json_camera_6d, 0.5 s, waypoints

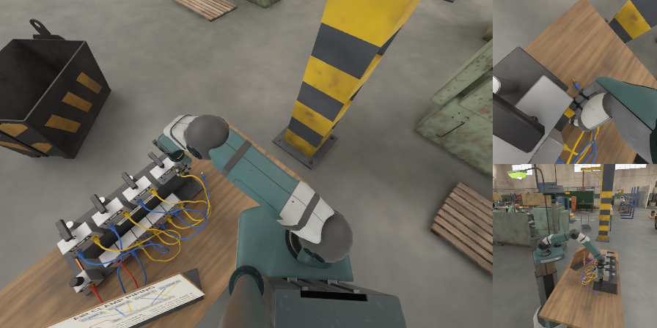R -324 40 892, -42 75 52, 58 -22 78, 5, tips 6 38 123, 20 59 124, 4 56 127. Base. Head 3 63. Camera 1812, 0 -46 -89
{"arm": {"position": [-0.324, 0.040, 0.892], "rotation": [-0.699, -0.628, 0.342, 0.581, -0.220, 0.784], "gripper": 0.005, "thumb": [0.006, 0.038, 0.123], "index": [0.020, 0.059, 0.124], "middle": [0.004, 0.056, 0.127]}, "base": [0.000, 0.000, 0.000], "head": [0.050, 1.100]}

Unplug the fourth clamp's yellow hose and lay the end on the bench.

{"arm": {"position": [-0.334, 0.032, 0.890], "rotation": [-0.698, -0.637, 0.328, 0.575, -0.225, 0.787], "gripper": 0.000, "thumb": [0.017, 0.060, 0.115], "index": [0.020, 0.046, 0.119], "middle": [0.005, 0.044, 0.121]}, "base": [0.000, 0.000, 0.000], "head": [0.051, 1.100]}
